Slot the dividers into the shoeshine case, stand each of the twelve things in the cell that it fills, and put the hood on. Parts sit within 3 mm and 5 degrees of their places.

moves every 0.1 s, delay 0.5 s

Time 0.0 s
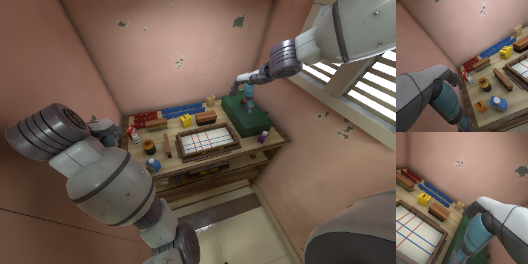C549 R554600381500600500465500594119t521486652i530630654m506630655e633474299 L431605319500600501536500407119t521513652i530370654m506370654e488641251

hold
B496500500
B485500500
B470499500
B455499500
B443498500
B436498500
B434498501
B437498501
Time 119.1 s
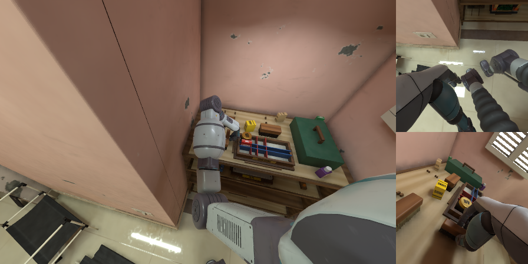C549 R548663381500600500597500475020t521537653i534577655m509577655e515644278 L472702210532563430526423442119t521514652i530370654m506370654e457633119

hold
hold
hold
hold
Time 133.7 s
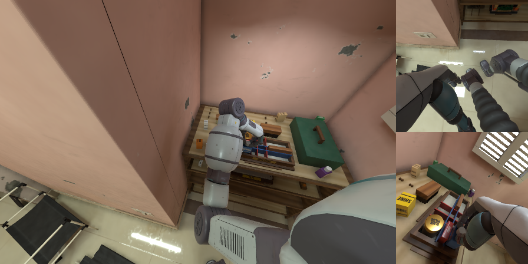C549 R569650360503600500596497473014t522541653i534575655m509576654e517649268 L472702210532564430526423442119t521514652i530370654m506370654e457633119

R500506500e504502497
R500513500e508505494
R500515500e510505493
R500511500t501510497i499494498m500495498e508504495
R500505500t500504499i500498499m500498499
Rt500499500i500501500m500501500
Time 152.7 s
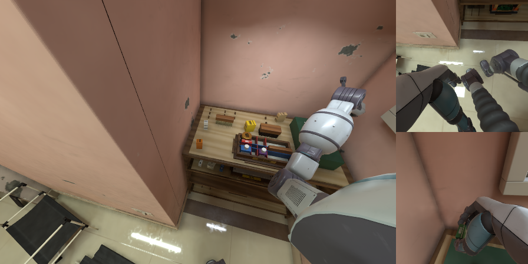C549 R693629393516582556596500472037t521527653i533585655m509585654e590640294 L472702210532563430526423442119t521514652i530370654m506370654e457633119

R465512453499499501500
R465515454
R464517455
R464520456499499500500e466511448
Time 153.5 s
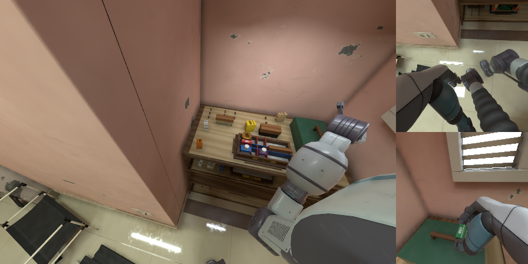C549 R665635352515582556597500474037t521527653i533585655m509585654e563659259 L472702210532563430526423442119t521514652i530370654m506370654e457633119

R491530490e519495450
R497524498e517496470
R500513500e510497486
R500504500
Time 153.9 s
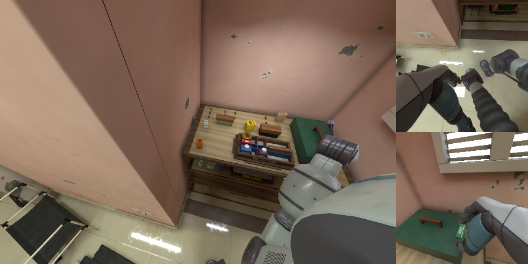C549 R651642336515582555597499474037t521527653i533585655m509585654e560661230 L472702210532563430526423442119t521514652i530370654m506370654e457633119

hold
hold
R500508500e511498490
R501516500499500500500e520495481
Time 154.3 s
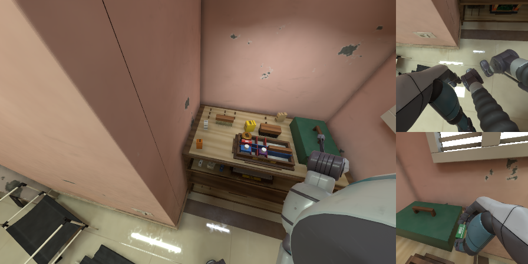C549 R647652332514582555597500475037t521527653i533585655m509585654e564660217 L472702210532564430526423442119t521514652i530370654m506370654e457633119

R502523499e526493475
R502522499e525492477
R500519499e521493481
R500512500t501508499i500496499m500496499e516494487
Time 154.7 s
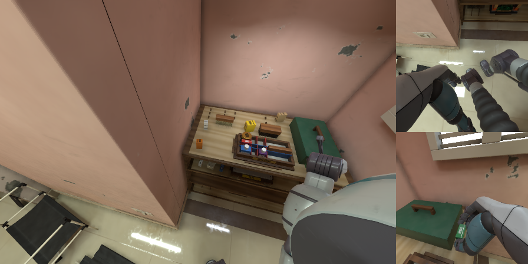C549 R647653332514582555597500475037t521527653i533585655m509585654e565660216 L472702210532563430526423442119t521514652i530370654m506370654e457633119

Rt500503500i500499500m500498500
R500502500t500499500i500501500m500501500
hold
Ri500501500m500501500
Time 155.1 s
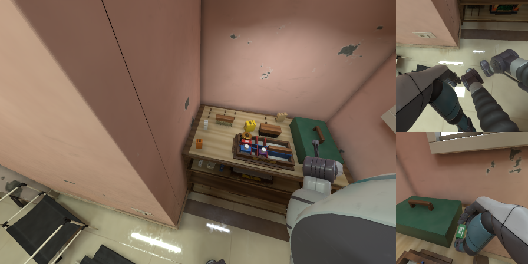C549 R648662331514583554597500475037t521527653i533585655m509585654e576656206 L472702210532563430526423442119t521514652i530370654m506370654e457633119

Rt500499500i500501500m500501500
Rt500497500i500503500m500503500
Rt500495500i500504500m500505500
Rt500497500i500504500
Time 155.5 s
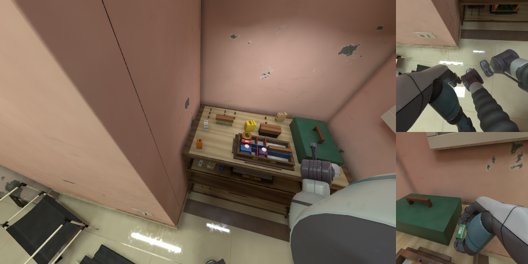C549 R648664332514583555597500475040t521526653i534586655m509586655e578656204 L472702210532563430526423442119t521514652i530370654m506370654e457633119

Rt501500500i500504500m500503500
Rt500502500
hold
Rt500501500
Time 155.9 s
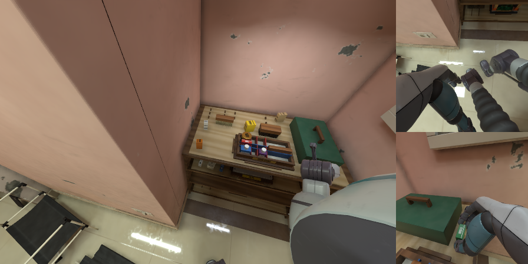C549 R648664332514583555597500475045t521523653i534589655m509589655e578656204 L472702210532563430526423442119t521514652i530370654m506370654e457633119

hold
hold
R500491500e516496497
R500482500499499500500t500499500i500501500m500502500e534492496
R500471501495499501500t500497500i500503500m500504500e549490505
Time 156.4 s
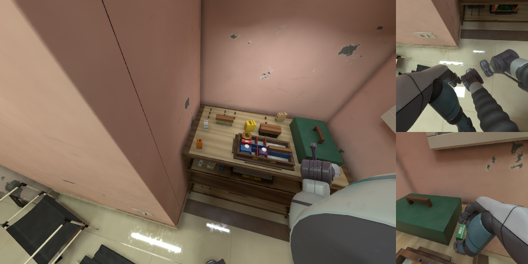C549 R648664332514583555597500475048t521523653i534593655m509592655e578656204 L472702210532563430526423442119t521514652i530370654m506370654e457633119

R500469502489500503500e546493524
R500477505481500505500e543495544
R500491507475500507500e539495553
R500500507476499506500
R501501505481499505500
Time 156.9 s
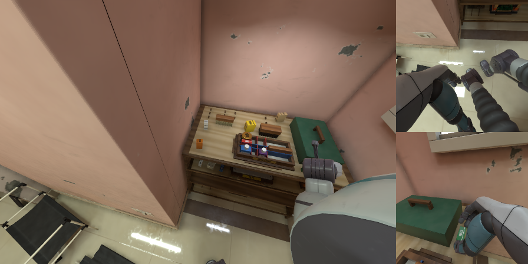C549 R648659331514583554597500476049t521523653i534593655m509593655e584654203 L472702209532563430526423442119t521514652i530370654m506370654e458633119

R501502502485500504500e509499531
R501502502487500504500e472514542
R500503503487500503500e441522553
R498505504486500503500e433520557
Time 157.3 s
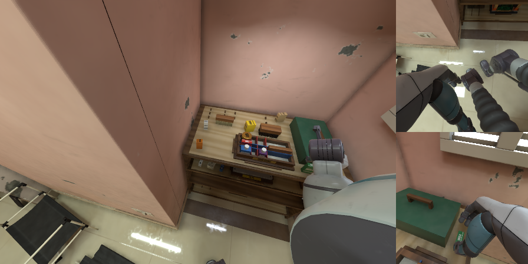C549 R647653332507596528597500476054t521521653i534595655m509596655e604651220 L472702210532563430526423442119t521514652i530370654m506370654e457633119

R498503503489500502500e454510542
hold
hold
R501500499
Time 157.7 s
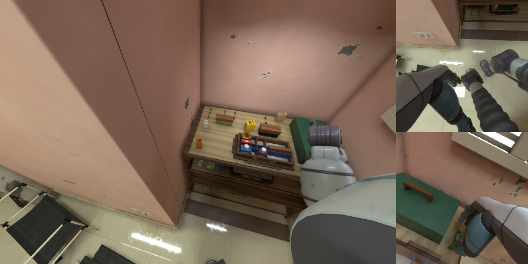C549 R647653333502599512597501476055t521521653i534595655m509596655e602652231 L472702210532564430526423442119t521514652i530370654m506370654e457633119

hold
hold
hold
R500501500
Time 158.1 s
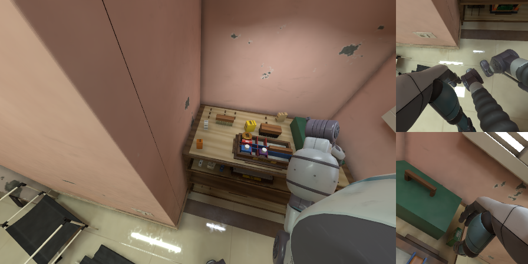C549 R647654332499600500597501476055t521521653i534596655m509596655e584658247 L472702209532563430526423442119t521514652i530370654m506370654e458633118

R500501500
hold
hold
R500506501
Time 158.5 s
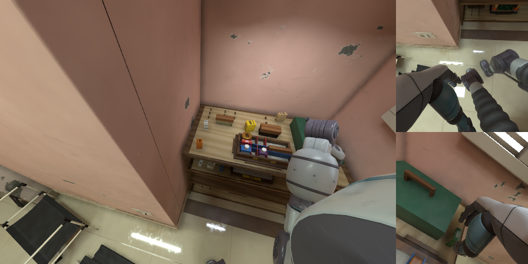C549 R647654333500600500597500476055t521521653i534596655m509596655e584658247 L472702209532563430526423442119t521514652i530370654m506370654e457633119

R500513501t500503500i500498500m500497500
R500517500t500506500i500494500m500494500
R501514500
R501508500t500504500i500494500m500494500
Rt500501500i500498500m500498500
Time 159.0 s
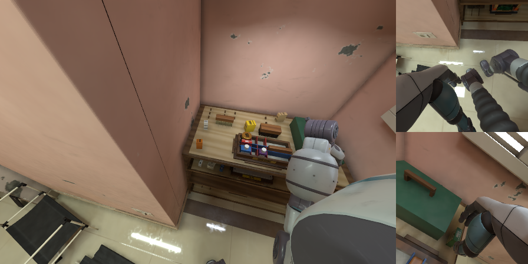C549 R647655333500600500597500476055t521521653i534596655m509596655e584658247 L472702210532563430526423442119t521514652i530370654m506370654e457633119

Rt500504499i500497499m500497499
Rt500501500i500498500m500497500
Rt500504500i500495500m500494500
Rt500501500i499500500m500499500
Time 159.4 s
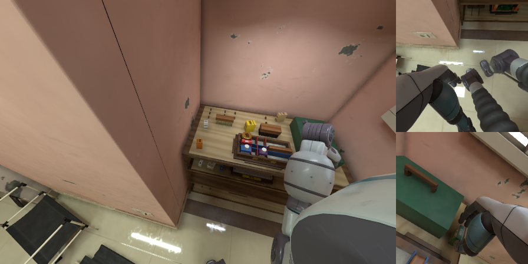C549 R647660333500600500597500476045t521525653i534591655m509591655e582658245 L472702210532563430526423442119t521514652i530370654m506370654e457633119

Rt500505499i500499499m500499499
Rt501509498i500498499m500498498
Rt501510498i500496499m500496498
Ri499495499m500494498
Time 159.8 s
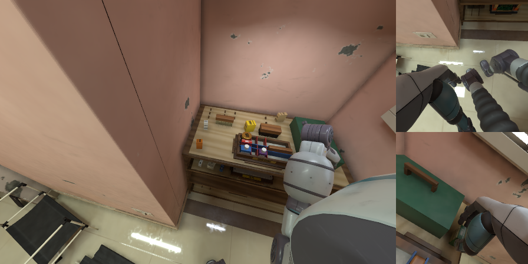C549 R647661333500600500597500476039t521528653i534587654m509588655e581658245 L472702210532563430526423442119t521514652i530370654m506370654e457633119

hold
Rt500509499
hold
hold
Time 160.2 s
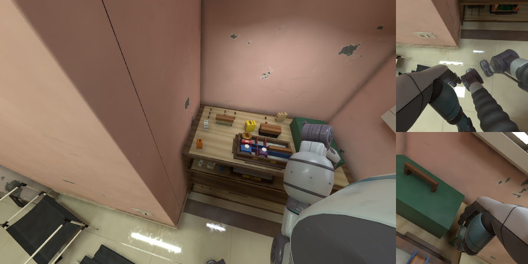C549 R647661333500600500597500476037t522529653i534587654m509587654e581658245 L472702210532563430526423442119t521514652i530370654m506370654e457633119

hold
hold
R500499499
hold
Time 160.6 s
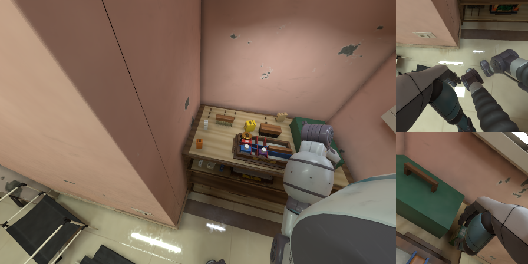C549 R647661333500600500597500476036t522529653i533586654m509586654e581658245 L472702210532563430526423442119t521514652i530370654m506370654e457633119

hold
hold
R500491500
R499480501
R491468506e489498527
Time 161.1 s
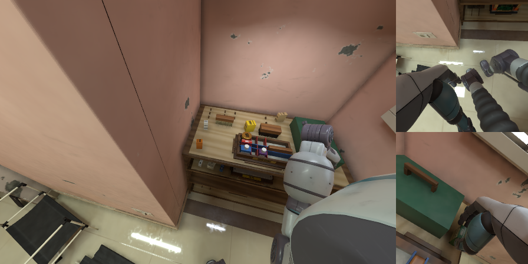C549 R647661333500600500597500476036t522529653i533586654m509586654e581658245 L472702210532563430526423442119t521514652i530370654m506370654e457633119

R480464512e463499545
R465469520e447498551
R455478525e446496545
R451485527499499500500e449494537
R452486527e452492532
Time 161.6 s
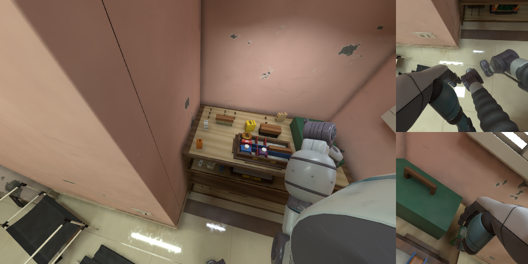C549 R647656333500600500597500476036t522529653i533586654m509587654e582658246 L472702210532564430526423442119t521514652i530370654m506370654e457633119

R453486527e454490529
R452487528e456488526
R451488528e458487524
R452487528500499500500t499509498i500496500e459486522
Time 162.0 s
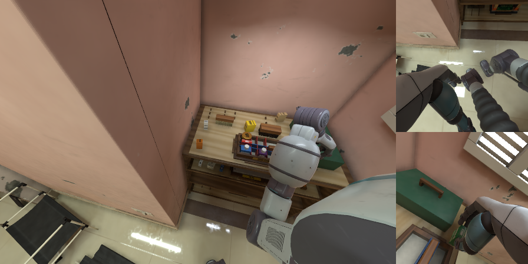C549 R631644342499600500597501477036t522529653i533586654m509586654e561657267 L472702209532563430526423442119t521514652i530370654m506370654e458633119

R453488526e462486519
R457491524e467486515
R470502517e481493505
R485511509e495501496
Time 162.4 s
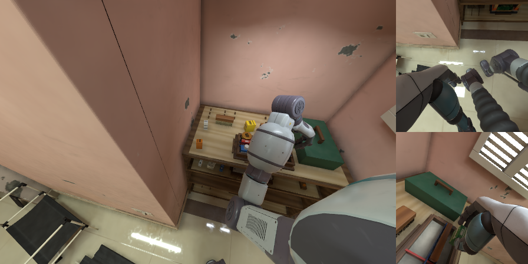C549 R612639353500600500597500477036t522529653i533586654m509586654e543652278 L472702210532563430526423442119t521514652i530370654m506370654e457633119

R496513502e503505493
Re502502497
R500500500500500500500
R500500500
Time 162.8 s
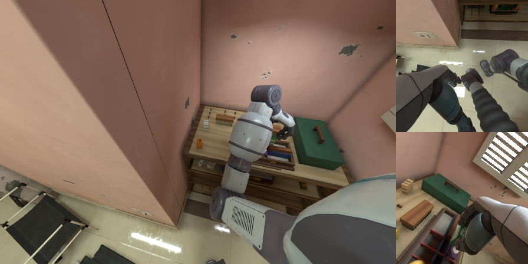C549 R595635363500600500598500478036t521529653i534585655m509587654e530647283 L472702210532564430526423442119t521514652i530370654m506370654e458633119

hold
hold
hold
R501500500
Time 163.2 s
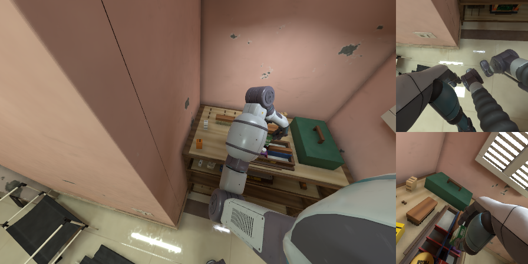C549 R594638363500600500598500478036t521529653i534585655m509587654e531648282 L472702210532564430526423442119t521514652i530370654m506370654e457633119

hold
hold
hold
R501507500502499500500e507506491
